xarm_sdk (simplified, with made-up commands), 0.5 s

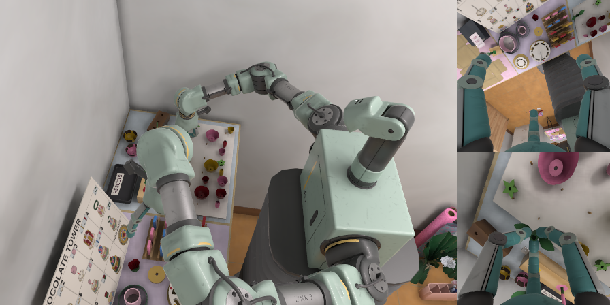R 461 -528 78, 1 -21 -98, -4 98 -21, 12, tips 0 -13 146, 12 7 147, -13 7 147. L 446 99 519, 0 0 -100, 0 -100 0, 142, tips 0 82 147, 71 -41 147, -71 -41 147. Base. Camera 381 515 1291, -6 -62 -78, -99 -4 11
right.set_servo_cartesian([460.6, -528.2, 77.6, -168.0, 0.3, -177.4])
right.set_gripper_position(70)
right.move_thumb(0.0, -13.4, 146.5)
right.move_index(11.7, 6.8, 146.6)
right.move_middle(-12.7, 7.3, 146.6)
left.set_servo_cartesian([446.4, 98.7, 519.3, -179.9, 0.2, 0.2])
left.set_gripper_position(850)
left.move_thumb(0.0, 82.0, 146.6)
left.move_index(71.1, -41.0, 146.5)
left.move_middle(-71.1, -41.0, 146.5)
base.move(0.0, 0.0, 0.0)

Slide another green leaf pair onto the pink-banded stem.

right.set_servo_cartesian([489.4, -486.8, 174.3, -164.8, 0.4, -156.3])
right.set_gripper_position(0)
right.move_thumb(0.0, -10.1, 145.2)
right.move_index(7.6, 4.4, 144.6)
right.move_middle(-8.1, 4.7, 144.4)
left.set_servo_cartesian([446.3, 99.0, 519.4, -179.9, 0.2, 0.2])
base.move(0.0, 0.1, 0.0)
